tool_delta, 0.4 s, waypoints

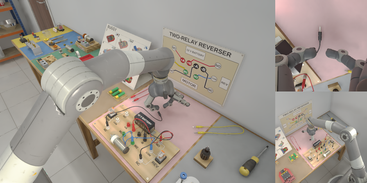R 94 637 601, 6 100 1, 97 -6 24, 19, tips 0 -22 158, 30 122 159, 0 20 160, -30 125 157. Base. Camera 1553, -2 66 75, 100 3 0

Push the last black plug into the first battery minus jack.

R503502508499500503501t500500500i500503497m500500500r500500500 B501500500
